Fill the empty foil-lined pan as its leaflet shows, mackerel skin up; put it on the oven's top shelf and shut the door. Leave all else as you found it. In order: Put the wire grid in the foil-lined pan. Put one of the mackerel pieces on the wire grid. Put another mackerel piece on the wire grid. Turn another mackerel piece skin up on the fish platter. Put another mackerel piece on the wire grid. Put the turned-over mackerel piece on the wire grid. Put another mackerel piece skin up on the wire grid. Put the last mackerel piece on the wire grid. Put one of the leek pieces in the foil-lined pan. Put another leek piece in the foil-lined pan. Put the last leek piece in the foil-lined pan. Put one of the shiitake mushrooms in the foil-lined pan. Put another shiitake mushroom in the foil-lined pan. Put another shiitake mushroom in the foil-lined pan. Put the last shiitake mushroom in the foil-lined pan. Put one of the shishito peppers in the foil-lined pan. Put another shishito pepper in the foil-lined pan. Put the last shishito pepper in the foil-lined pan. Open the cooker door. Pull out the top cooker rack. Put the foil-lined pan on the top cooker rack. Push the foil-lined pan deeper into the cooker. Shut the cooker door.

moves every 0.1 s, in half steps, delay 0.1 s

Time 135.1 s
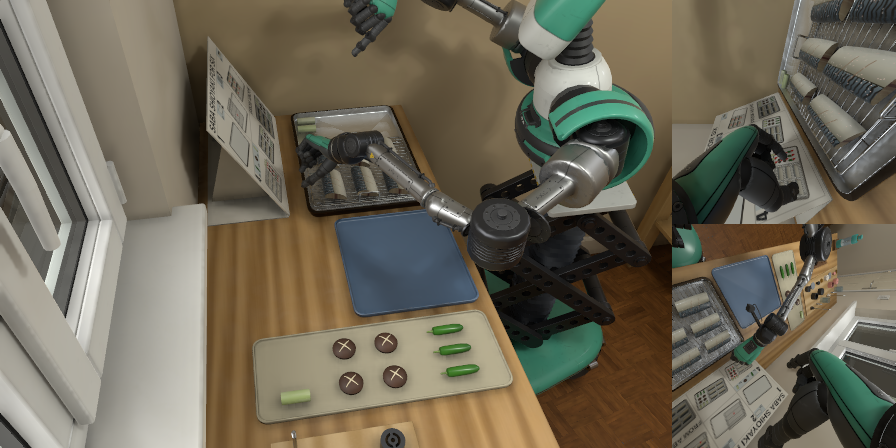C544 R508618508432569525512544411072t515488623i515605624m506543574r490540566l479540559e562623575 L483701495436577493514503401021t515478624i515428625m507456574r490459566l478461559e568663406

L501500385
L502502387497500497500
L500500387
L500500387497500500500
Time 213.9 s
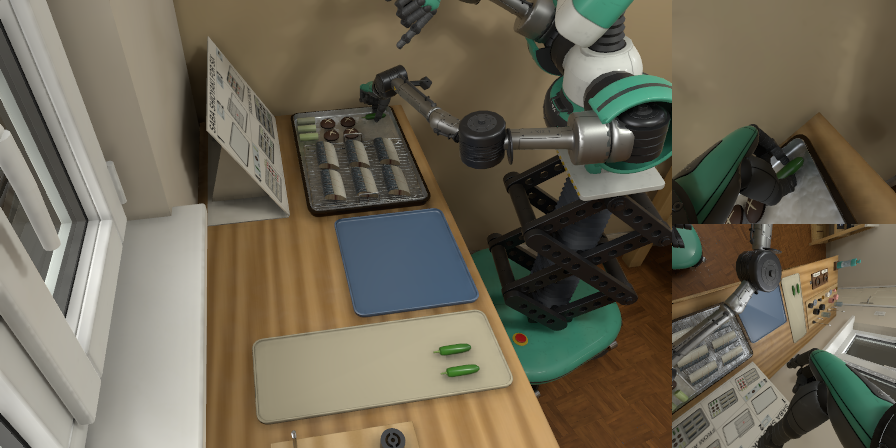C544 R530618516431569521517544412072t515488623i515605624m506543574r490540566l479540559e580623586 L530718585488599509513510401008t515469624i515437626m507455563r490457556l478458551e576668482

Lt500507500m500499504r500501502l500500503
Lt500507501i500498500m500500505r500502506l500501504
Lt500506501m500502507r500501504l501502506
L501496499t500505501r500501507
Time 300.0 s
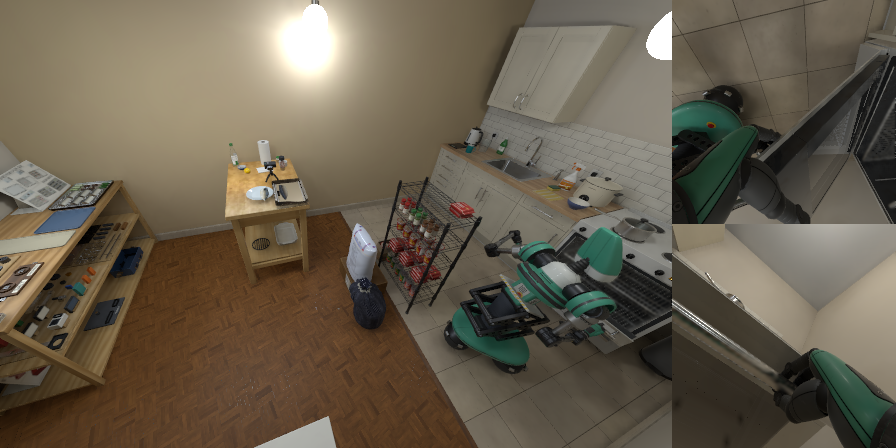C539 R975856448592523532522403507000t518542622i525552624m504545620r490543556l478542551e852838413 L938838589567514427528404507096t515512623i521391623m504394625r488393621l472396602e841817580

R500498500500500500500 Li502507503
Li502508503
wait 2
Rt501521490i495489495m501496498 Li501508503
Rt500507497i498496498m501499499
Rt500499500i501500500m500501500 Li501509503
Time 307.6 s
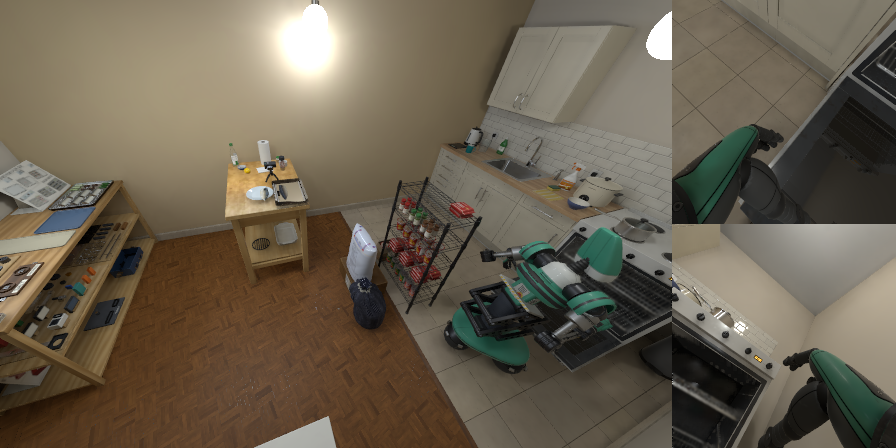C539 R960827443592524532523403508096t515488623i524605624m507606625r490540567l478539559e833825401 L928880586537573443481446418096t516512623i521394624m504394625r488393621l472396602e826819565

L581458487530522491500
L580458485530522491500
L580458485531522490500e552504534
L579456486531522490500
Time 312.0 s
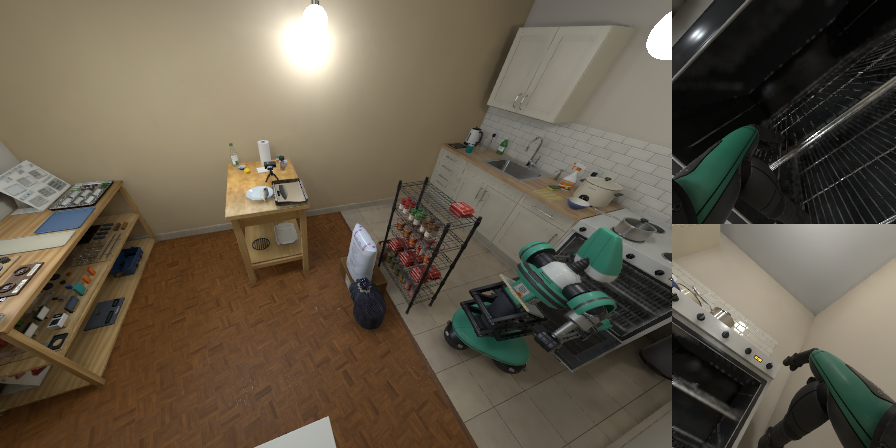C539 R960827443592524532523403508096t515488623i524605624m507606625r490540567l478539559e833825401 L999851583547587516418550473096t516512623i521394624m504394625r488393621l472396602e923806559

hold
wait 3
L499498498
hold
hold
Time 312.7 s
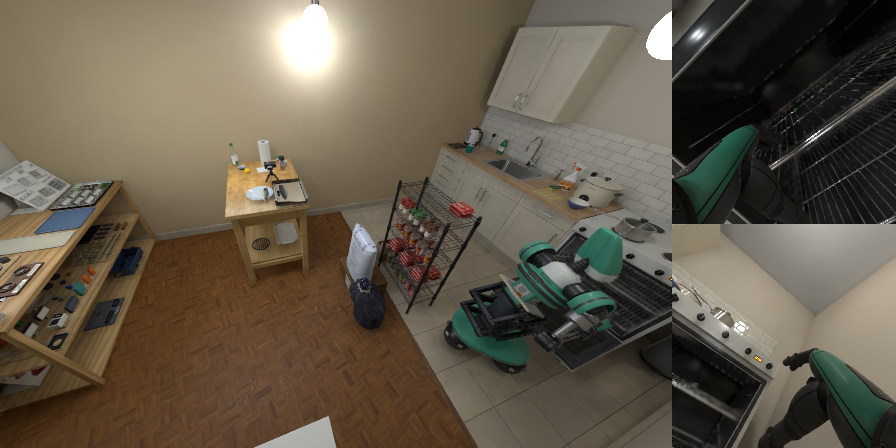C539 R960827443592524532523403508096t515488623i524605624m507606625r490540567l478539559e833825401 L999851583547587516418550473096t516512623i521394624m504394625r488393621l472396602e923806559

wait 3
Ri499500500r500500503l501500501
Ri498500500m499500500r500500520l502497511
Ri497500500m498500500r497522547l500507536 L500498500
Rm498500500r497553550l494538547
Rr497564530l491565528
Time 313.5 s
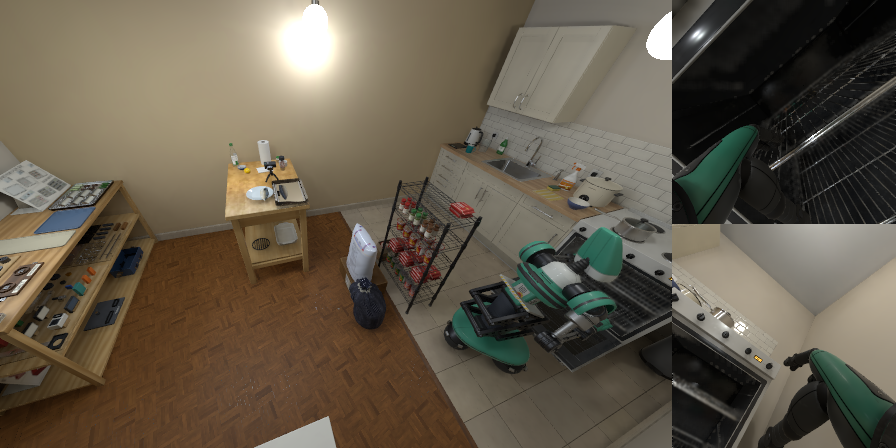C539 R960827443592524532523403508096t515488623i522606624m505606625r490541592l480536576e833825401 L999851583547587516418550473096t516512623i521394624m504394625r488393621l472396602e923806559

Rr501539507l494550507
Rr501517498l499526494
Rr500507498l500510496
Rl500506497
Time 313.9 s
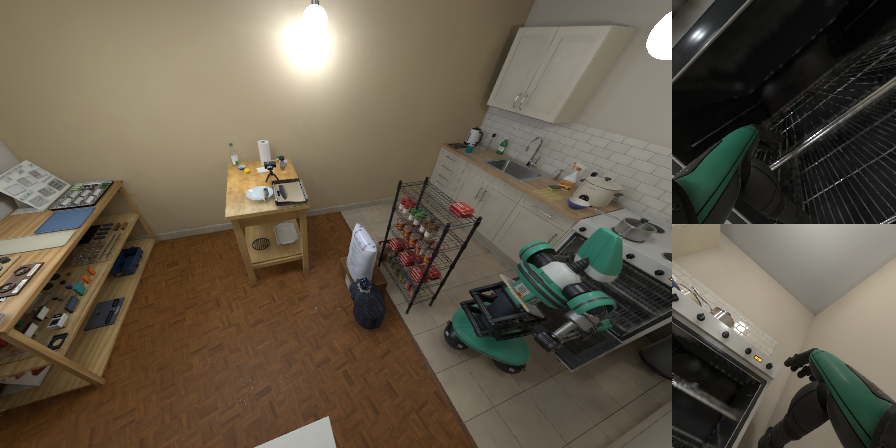C539 R960827443592524532523403508096t515488623i521606624m504606625r488601622l472598605e833825401 L999851583547587516418550473096t516512623i521394624m504394625r488393621l472396602e923806559

Rt500509502i500497501m500496500r500496500l500491504 L498502501
Rt500515502i500491501m500491500r500489500l500493504 L498510501
Rt500515501i500489501m500488500r500488500 L498518501500498500500
Rt500511500i500488500m500488500r500488500l500495502 L500522500
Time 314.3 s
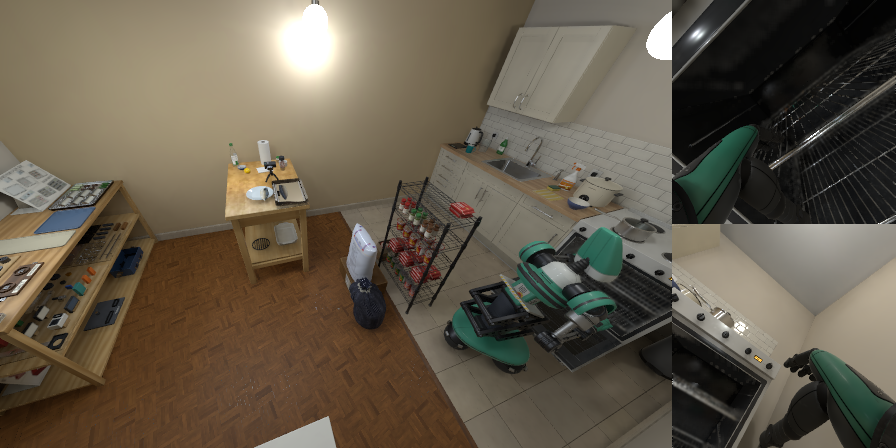C539 R960827443592524532523403508091t515496625i521601626m504602625r487600622l472596606e833825401 L999852583547587516418550473096t516512623i521394624m504394625r488393621l472396602e923806559

Rt500509500i500489500m500488500r500488500l501491503 L498522501
Rt500512500i500489500m500488500r500488500l501491502 L498522501497500499500
Rt500511500i500489500m500488500r500488500l500490501 L497524499
Rt500510500i500489500m500488500r500488500l500488500 L497522499499498503500
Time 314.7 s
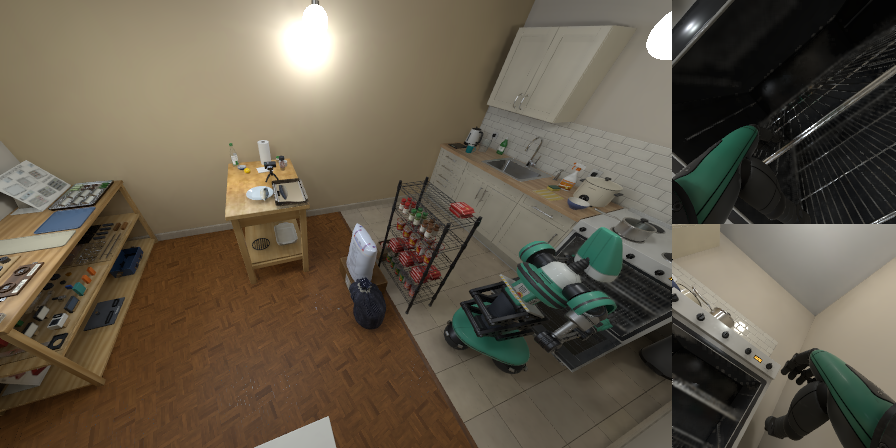C539 R960827443592524532523403508060t515510625i521585626m504586625r487584622l473588609e833825401 L999855583548586516419551472096t516512623i521393624m504392625r488393621l472396602e925805556

Rt500509500i500488500m500488500r500488500l500489500 L493520500i500502501
Rt500509500i500487500m500488500r500489500l500489500 L481518495i500503501m501505501
Rt500509500i500494500m500494500r500495500l500491500 L466518491i500504502m501506502
Rt500504500i500494500m500494500r500496500l500496500 L454516486i500506502e439548542
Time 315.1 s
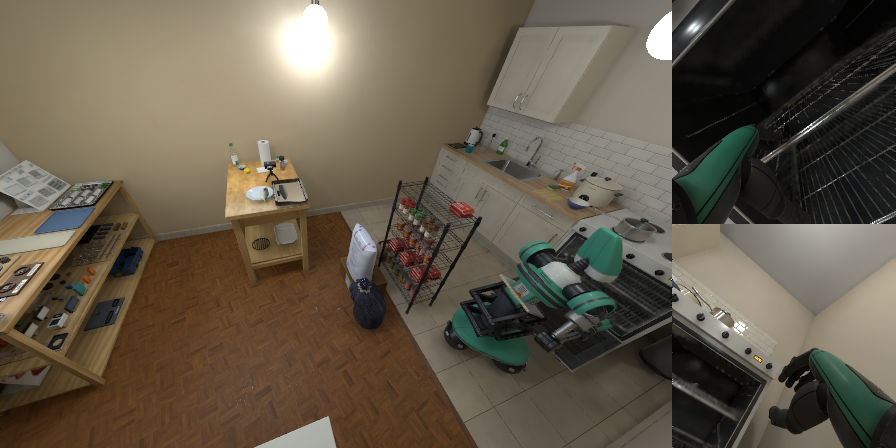C539 R960827443592524532523403508032t515523625i521570626m504570626r487568622l472573609e833825401 L999856582549585517419552472096t515512623i521391623m504389624r488392621l472396602e923808557

Rt500501499i500497499m500499499l500497500 L445516483m500509502e435544543
Rt501510497i500492498m500496499 L435516479i500507502r499502501
Rt500502500i500498500m500499500 L429516476i500507503m500510502
Rt501509498i500496499m500497499 L426516475i500508503m500511502
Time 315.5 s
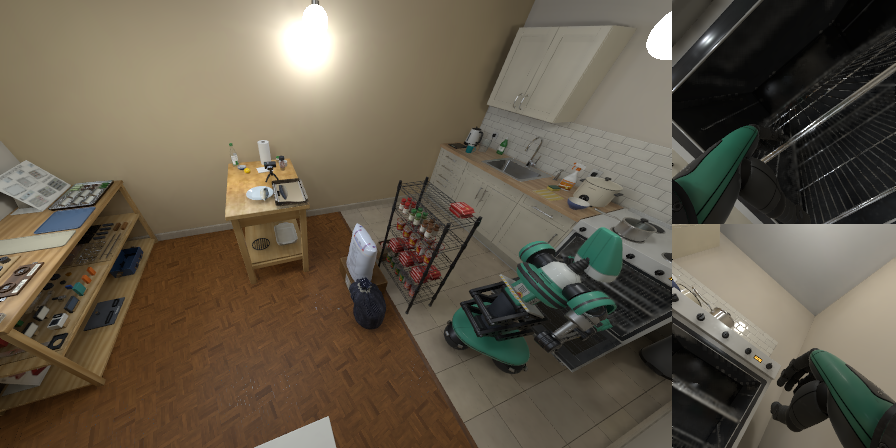C539 R960827443592524532523403508020t515529624i521563625m504565625r487565622l472567609e833825401 L999856579549585517419552472096t515512623i521391623m504390624r488392621l472396602e910818565

Rt500497501i500503501m500501500r500501500 L426516475
Rm500501501 L426518475m500511502
L425518474i499507502m500511502
L425518474i499507502m500511502
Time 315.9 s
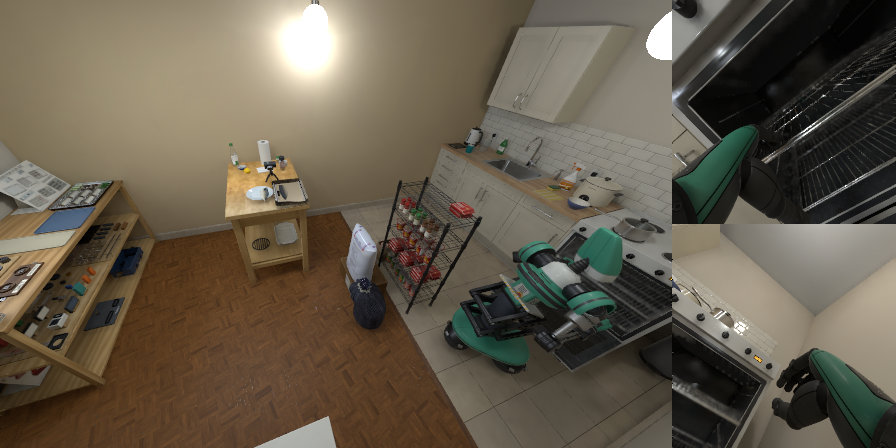C539 R960827443592524532523403508018t515531624i521563625m504564625r487565622l472567609e833825401 L999855574550585517420553472096t515512623i521393624m504391625r487393622l472396602e895824570

Rr500499500 L426518475i499508502m500512502
L426520475e437504520
L426520475r501500500
L426520475
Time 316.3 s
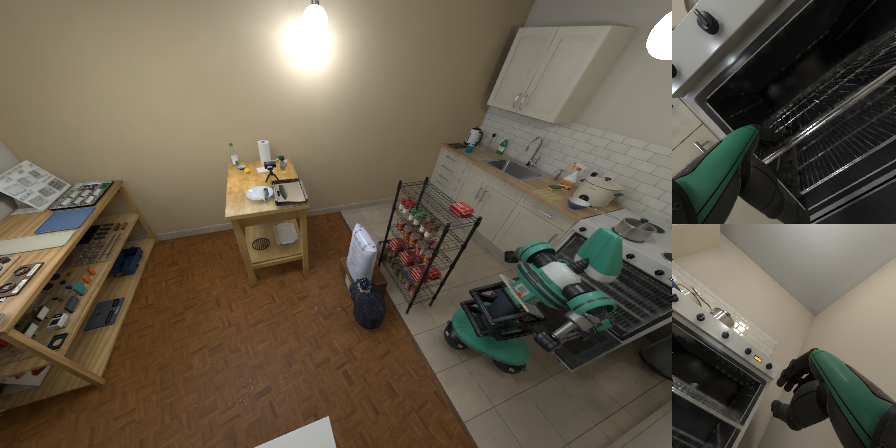C539 R960827443592524532523403508020t515530624i521564626m504565626r487565622l472567609e833825401 L999855569550585517420553472096t515512623i521394624m504392625r487394622l472396602e882827573

L429520476m500512502r500499500
L434520477
L441520480i500507502m499512502
L450520484
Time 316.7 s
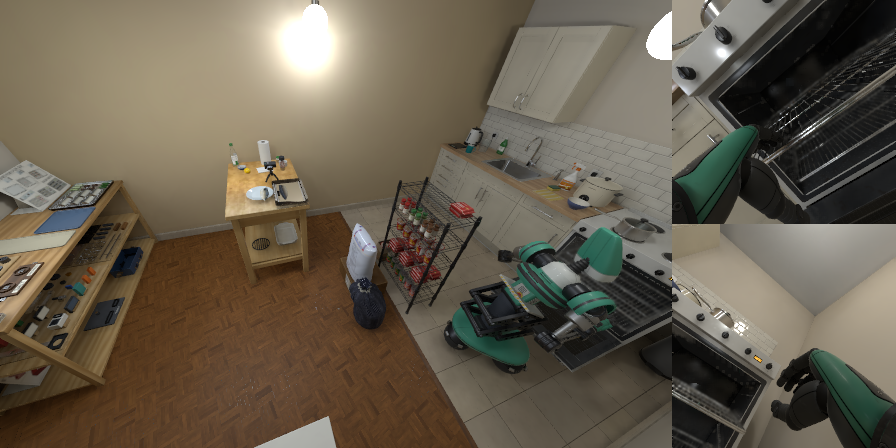C539 R960827443592524532523403508020t515530624i521564626m504565626r487564622l472567609e833825401 L995855564550585517420553472096t515512623i521394624m504393625r487393622l472396602e869828574

L462516488i500509502
L477502493498500508500i499510502m500513502
L491482496i499511503e503482524
L497452495i499512503
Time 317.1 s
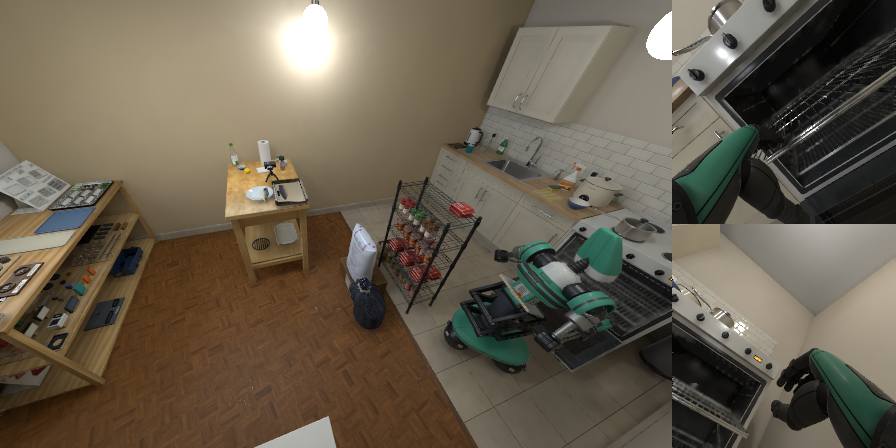C539 R960827443592524532523403508020t515530624i521564626m504565626r487564622l472567609e833825401 L988855562550585517420553472096t515512623i521397624m504395625r487393622l472396602e863827575

L500428486495498503500t500490502i500505502m500501500r500504500l500502501
L501424471488488500500t500484502i501496499m500492499r500510500l501506504
L502438458480478498500t499483501i501493498r500511500l501508504
L504450446476472496500t499488500i500494498m500495499r500511500l501507503
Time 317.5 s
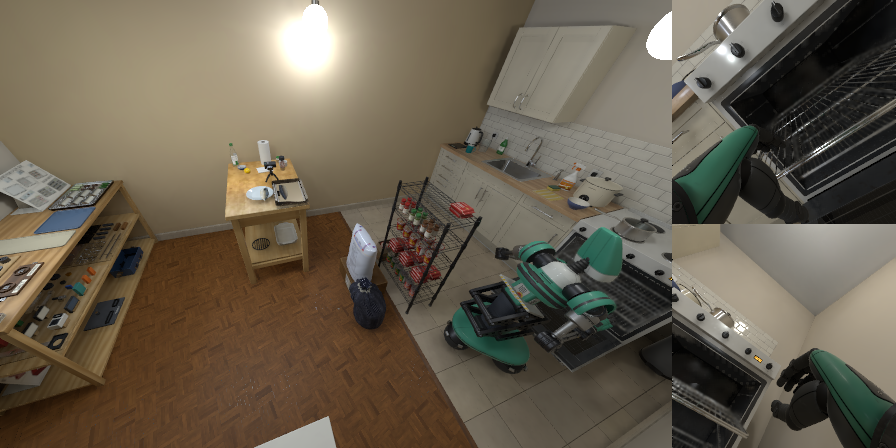C539 R960827443592524532523403508020t515530624i521564626m504565626r487564622l472567609e833825401 L987843559548586516420550467086t516503624i521405627m504400626r487398622l472398604e866826577

L505454440475472494500t500489499r500511500l500508503e549540434
L505456436475470494500t500487500r500511500l499510502e553534430
L503458437475470497500t500486500r500511500l499512501
L505456436475470497500t500488500r500512500
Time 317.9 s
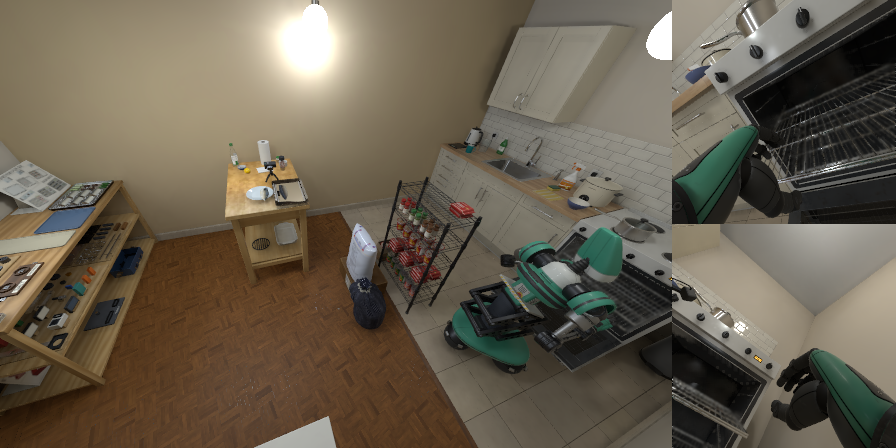C539 R960827443592524532523403508020t515530624i521564626m504565626r487564622l472567609e833825401 L988833547548587510431545444075t515487624i521399625m504396625r487413622l473414610e875833564

L505460440476472496500t500491500r500512500l500504498
L504466450481476495500t500501500i500504501m500502500r500484500l500482496
L501476464486484497500t500504500i500502500m500501500r500485500l500484498
L500488481492492498500t500499500i500506500m500505500r500509499l500510500
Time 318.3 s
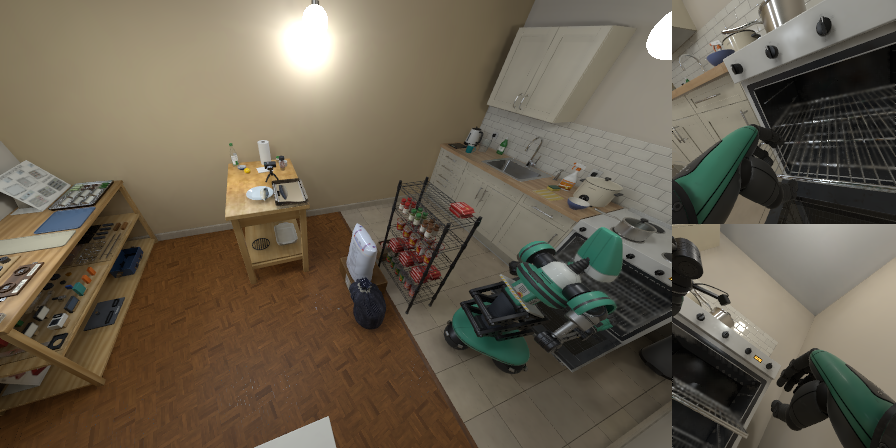C539 R960827443592524532523403508020t515530624i521564626m504565626r487564622l472567609e833825401 L989825535549587505445536425063t515475624i521400625m504396625r487421623l472416609e886837549

L500496493t500499500i500510500m500510500r500510499l500516502
Li500512500m500512500r500508499l500513500
Lt500499500i500511500m500512500r500506499l500508499
Li500511500m500512500r500509500l500504500
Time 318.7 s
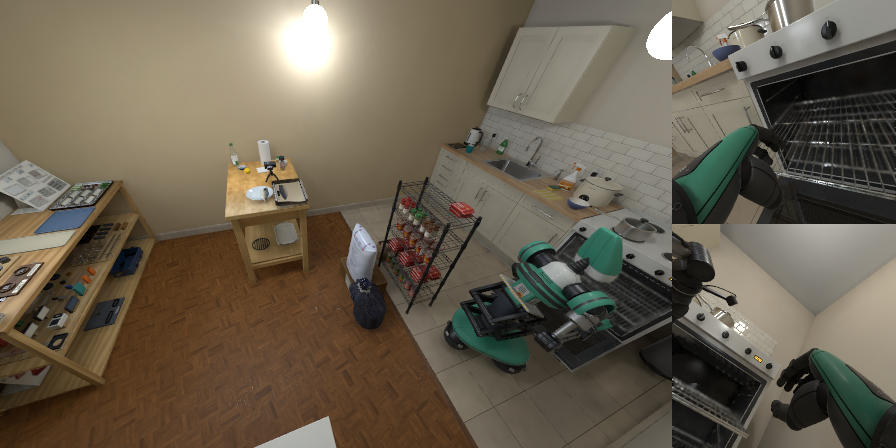C539 R960827443592524532523403508020t515530624i521564626m504565626r487564622l472567609e833825401 L989823533550586503448533421053t515477624i521411626m504406625r487422622l472423610e888837545

Li500512500m500512500r500505500l500505500
L499502503t500498500i500512500m500512500r500505500l500503500
Lt500498500i500512500m500512500
Lt500497500i500506500m500512500
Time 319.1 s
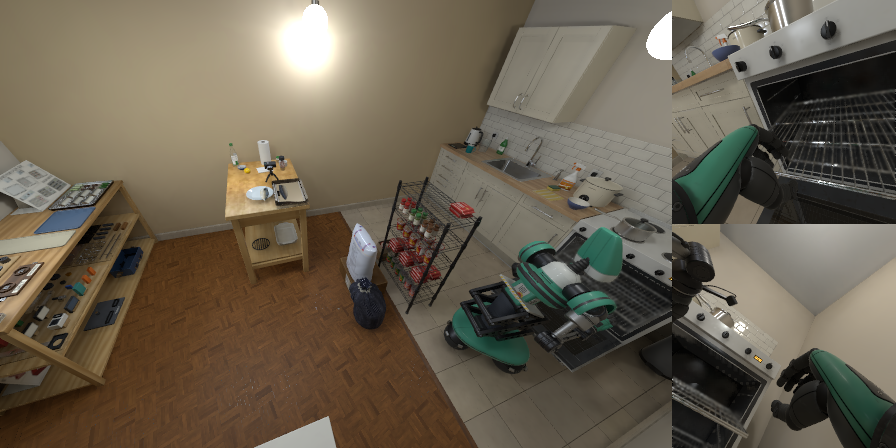C539 R960827443592524532523403508020t515530624i521564626m504565626r487564622l472567609e833825401 L989823533550587503448533421039t515476624i521424626m504419625r487430622l472429609e888837546

Lt500499500i500501500m500500499
Lt500494499i500503499m500500499
Lt500499500i500502500m500503500
R500496500 L500496500t500498499i500503499m500503500
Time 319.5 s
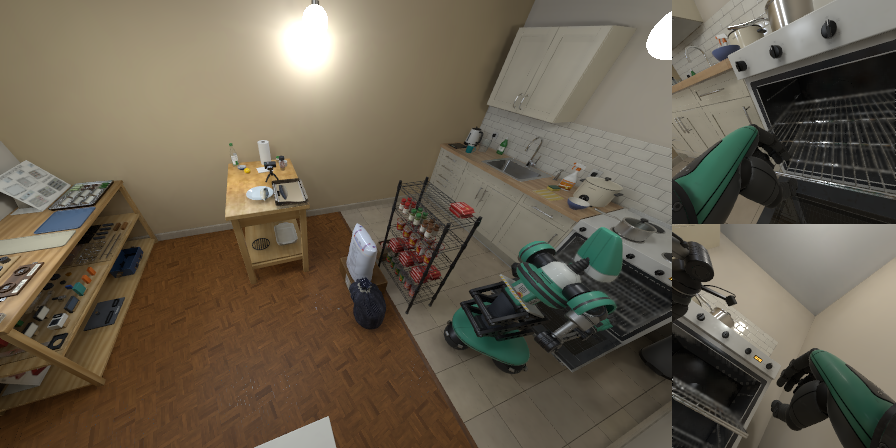C539 R960827443592524532523403508020t515530624i521564626m504565626r487564622l472567609e833825401 L989823533550587503448533421028t515473624i521432626m504429625r487433621l472431609e888837546

R500488500e499492498 L500486500t501495499i500504499m500503500e498490489
R499478498499498498500e501482497 L500476500t500502500i501499500m500502500e492480479
R497468499e499474498 L498466501502500499500t500503501e485466476
R497464499e500468500 L497462499e482458478
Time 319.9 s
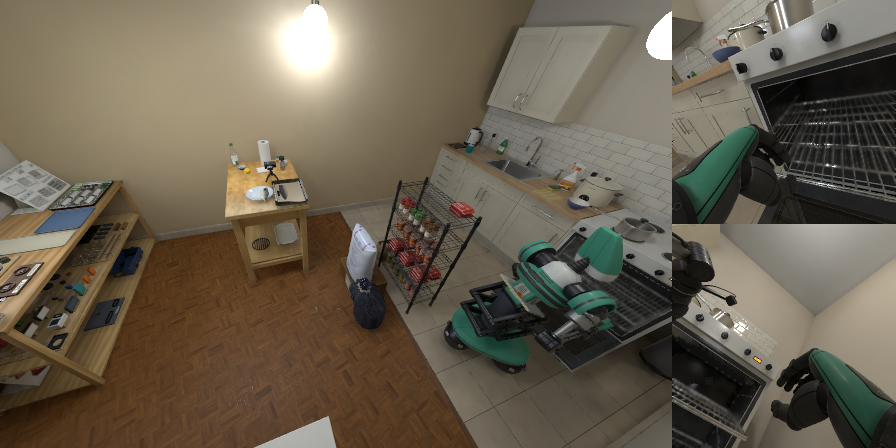C539 R961825443592524532523403508020t515530624i521564626m504565626r487564622l472567609e833824401 L989822533550587503448533421019t516468623i521436624m504432625r487433621l472431609e888835544

R500456500e500460500 L499456498e482448478
R500450500e500456500 L500450500499500498500e482442476
R500444500500502500500e499454498 L498444501e485440476
R498444501e499456498 L498446501e487442480
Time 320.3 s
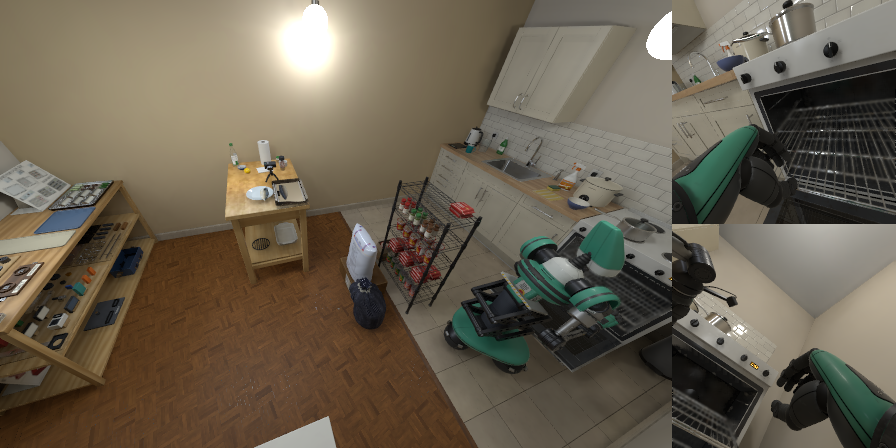C539 R960815443592523532522403508020t515530624i521564626m504565626r487564622l472567609e833816400 L989811533551586504448534422024t515473624i521434625m504433625r487433621l472431609e885825539

R500452500500500500500e500456500 L500452500e488442484
R500458500e501456502 L500458500e485442488
R500456500e501456502 L500456500e485442488
R500456500e500456500 L497456499e485442488
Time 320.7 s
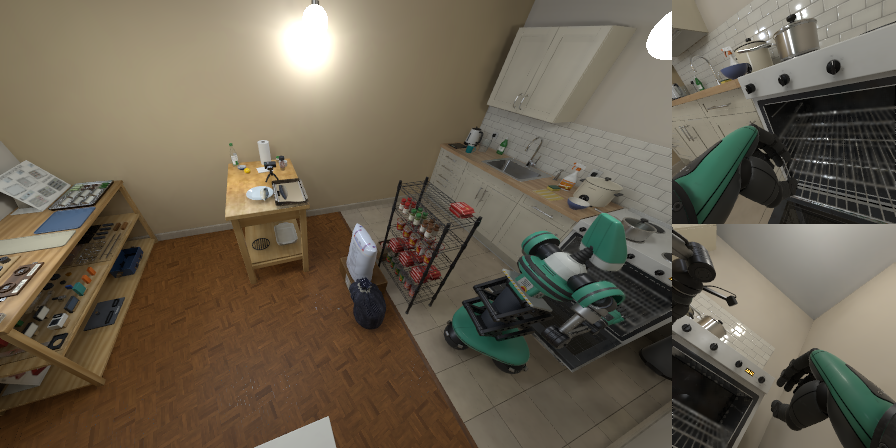C539 R960805443592523532521403508020t515530624i521564626m504565626r487564622l472567609e833807400 L989801533551586503448534422024t515473624i521434625m504433625r487433621l472431609e882813535

R500456500e500456500 L499454498e488442489
R500458500e500456500 L500458500e488442491
R500456500e498456501 L500456500e489444490
R500458500e498456501 L498458501e489446490
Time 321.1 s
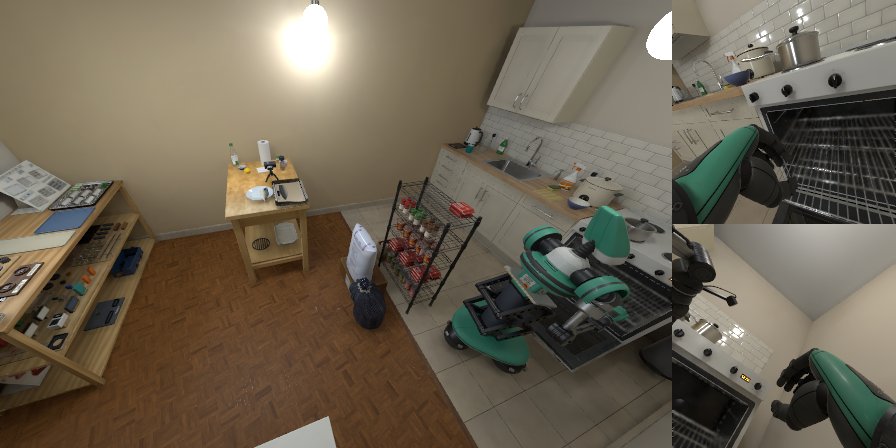C539 R960796443592523532521403508020t515530624i521564626m504565626r487564622l472567609e833798400 L989792533551586503448534422024t515473624i521434625m504433625r487433621l472431609e880802533

R498458501e500456500 L500458500e489446490
R497456499e500456500 L500458500e489446490
R499456498e500456500 L500458500e491446489
R500460500e501456502 L500458500e492446491
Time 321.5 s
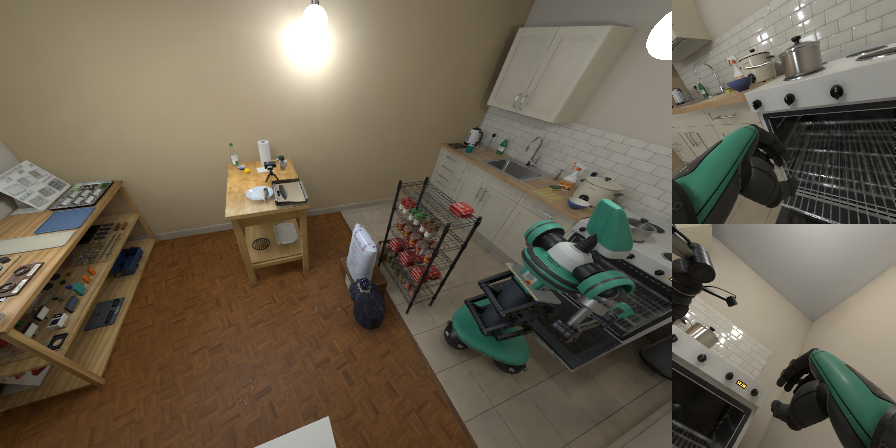C539 R960788443592523532521403508020t515530624i521564626m504565626r487564622l472567609e833789401 L989784533551586503448534422024t515473624i521434625m504433625r487433621l472431609e878790531

R500460500e501456502 L500460500e490446492
R500456500e500456500 L498456501e492446491
R500456500e500456500 L498458501e492448491
R500460500e500458500 L499460498e493448493
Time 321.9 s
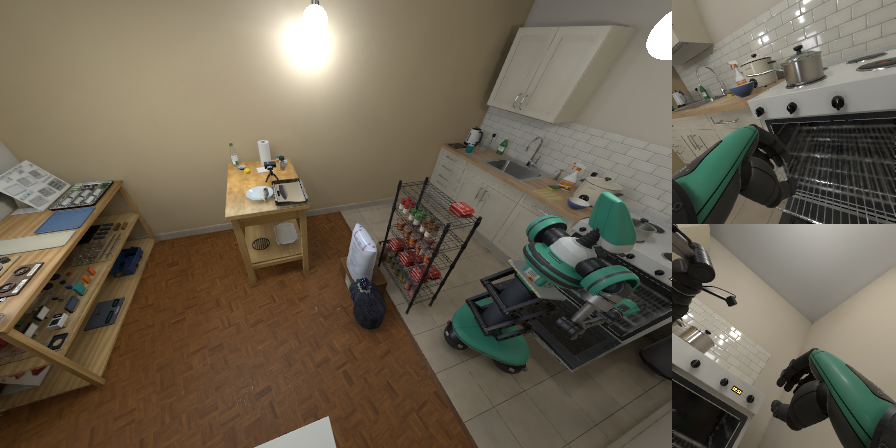C539 R960778443592523532521403508020t515530624i521564626m504565626r487564622l472567609e833780401 L989774533551586503448534422024t515473624i521434625m504433625r487433621l472431609e876779529

R500460500e498458501 L499460498e495448492
R500458500e500458500 L500458500e495448492
R500458500e500456500 L500458500e495448492
R500458500e500456500 L500458500e495448492
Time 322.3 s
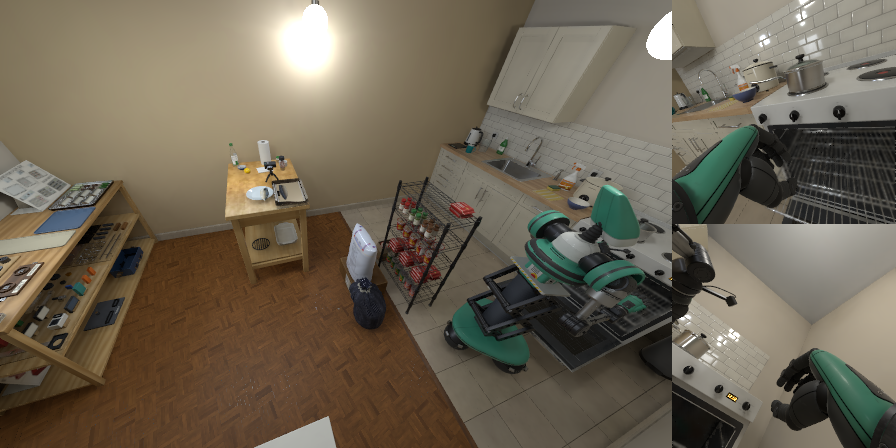C539 R960770443592523532522403508020t515530624i521564626m504565626r487564622l472567609e833771401 L989766533551586504448534422024t515473624i521434625m504433625r487433621l472431609e875769528

R500456500e498456501 L500456500e496448490
R500458500e498456501 L498458501e496448490
R500458500e498456501 L498458501e495448492
R498456501e499454498 L500458500501500502500e496448490
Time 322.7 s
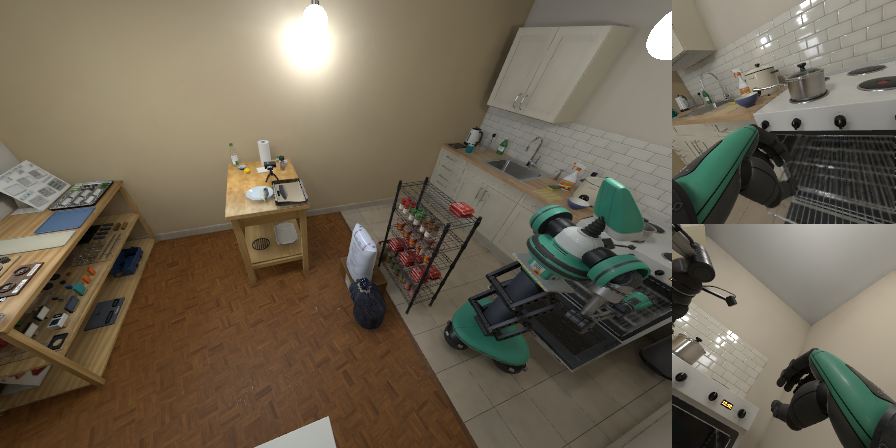C539 R960761443592523532522403508020t515530624i521564626m504565626r487564622l472567609e833763401 L989757533551586504448534422024t515473624i521434625m504433625r487433621l472431609e874758526

R500456500499500503500e499456498 L500456500e498448489
R500458500e499456498 L500460500e496450490
R500460500e498456501 L500462500e495452489
R500462500e501456502 L500464500e494452487
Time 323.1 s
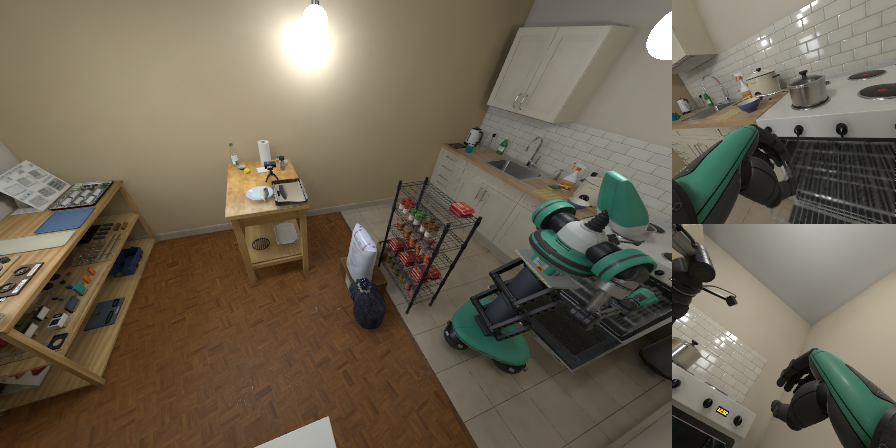C539 R960753443592524532523403508020t515530624i521564626m504565626r487564622l472567609e833753401 L989749533550586504448534422024t515473624i521434625m504433625r487433621l472431609e873748524

R500468500e501456502 L499468498e493452488
R500476500e501466502 L500476500e494462490
R500486500e500478500 L500486500498500501500e496476490
R500496500 Le498492489
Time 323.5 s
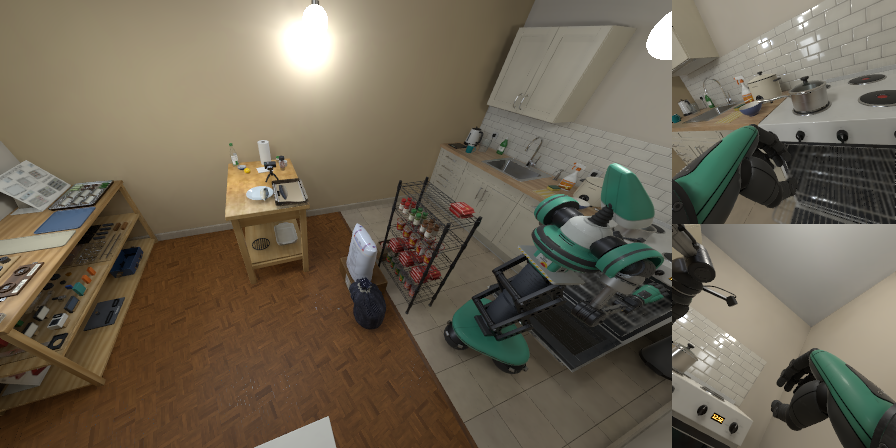C539 R960746443592524532523403508020t515530624i521564626m504565626r487564622l472567609e833745401 L989742533550586504448534422024t515473624i521434625m504433625r487433621l472431609e871738522

hold
hold
hold
hold
